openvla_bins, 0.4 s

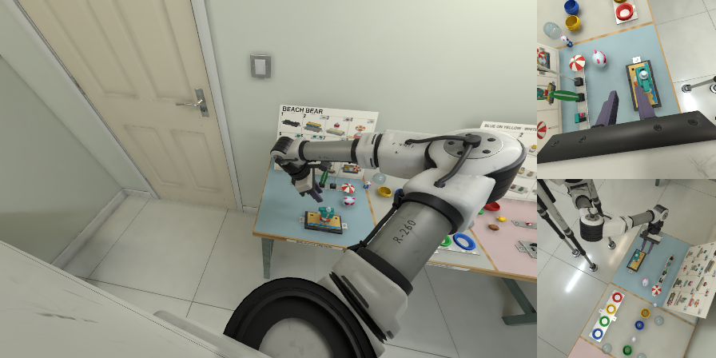R 179 56 637, 60 62 51, -17 72 -68, 30. Base. Head 19 47. Camera 1424, 0 -68 -73

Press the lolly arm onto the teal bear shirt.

120 83 191 129 120 134 79 128 128 128 128 128
